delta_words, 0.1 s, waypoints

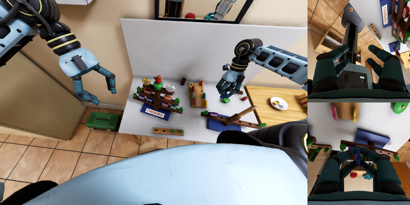R 379 455 314, 1 93 -36, 100 0 4, 1, tips 19 -9 130, 19 8 130, -19 8 130, -19 -10 130. L -165 275 191, 29 91 -31, 73 0 68, 43, tips 19 29 131, 19 -30 131, -19 -30 131, -19 29 131. Base. Head -14 60. Camera 664, 0 87 50, 100 0 0

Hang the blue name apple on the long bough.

R right 8 near 16 ccw 15 close 1t500523487i500465474m500466475r500535475 L right 0 tipaway 0 open 1i500500500m500501500r500500500 B499501501 E499497
